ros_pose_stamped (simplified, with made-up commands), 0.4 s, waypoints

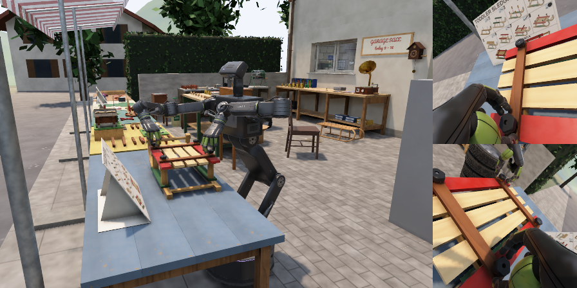R 582 -54 180, 1 0 -100, -11 99 0, 39, tips 15 20 124, 24 74 125, 6 74 125, -10 40 66, -22 39 60. L 419 249 182, 0 -1 -100, -95 -31 1, 40, tips 15 -19 124, 24 -74 125, 6 -74 125, -10 -41 66, -21 -39 59. Base. Camera 1257 1432 592, -58 -78 -25, -80 60 0
right_pose: {position: {x: 0.5823, y: -0.0536, z: 0.1797}, orientation: {x: -0.056, y: 0.998, z: 0.002, w: 0.003}}
right_gripper: {position: 0.0391}
right_thumb: {thumb_x: 0.0152, thumb_y: 0.0200, thumb_z: 0.1240}
right_index: {index_x: 0.0240, index_y: 0.0742, index_z: 0.1254}
right_middle: {middle_x: 0.0061, middle_y: 0.0739, middle_z: 0.1251}
right_ring: {ring_x: -0.0096, ring_y: 0.0402, ring_z: 0.0660}
right_little: {little_x: -0.0215, little_y: 0.0387, little_z: 0.0597}
left_pose: {position: {x: 0.4191, y: 0.2494, z: 0.1824}, orientation: {x: 0.808, y: -0.589, z: 0.002, w: 0.005}}
left_gripper: {position: 0.0396}
left_thumb: {thumb_x: 0.0152, thumb_y: -0.0193, thumb_z: 0.1240}
left_index: {index_x: 0.0236, index_y: -0.0741, index_z: 0.1252}
left_middle: {middle_x: 0.0061, middle_y: -0.0738, middle_z: 0.1254}
left_ring: {ring_x: -0.0096, ring_y: -0.0406, ring_z: 0.0657}
left_little: {little_x: -0.0213, little_y: -0.0393, little_z: 0.0595}
base: {forward: 0.0000, left: 0.0000, turn_left: 0.000}

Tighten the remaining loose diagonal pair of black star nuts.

right_pose: {position: {x: 0.5825, y: -0.0544, z: 0.1797}, orientation: {x: -0.055, y: 0.998, z: 0.001, w: 0.003}}
right_gripper: {position: 0.0336}
right_thumb: {thumb_x: 0.0152, thumb_y: 0.0240, thumb_z: 0.1239}
right_index: {index_x: 0.0240, index_y: 0.0692, index_z: 0.1254}
right_middle: {middle_x: 0.0061, middle_y: 0.0699, middle_z: 0.1251}
right_ring: {ring_x: -0.0097, ring_y: 0.0401, ring_z: 0.0659}
right_little: {little_x: -0.0214, little_y: 0.0386, little_z: 0.0598}
left_pose: {position: {x: 0.4182, y: 0.2494, z: 0.1825}, orientation: {x: 0.808, y: -0.589, z: 0.003, w: 0.006}}
left_gripper: {position: 0.0341}
left_thumb: {thumb_x: 0.0152, thumb_y: -0.0233, thumb_z: 0.1240}
left_index: {index_x: 0.0236, index_y: -0.0701, index_z: 0.1252}
left_middle: {middle_x: 0.0061, middle_y: -0.0688, middle_z: 0.1254}
left_ring: {ring_x: -0.0097, ring_y: -0.0406, ring_z: 0.0650}
left_little: {little_x: -0.0209, little_y: -0.0391, little_z: 0.0589}
base: {forward: 0.0001, left: -0.0005, turn_left: 0.001}
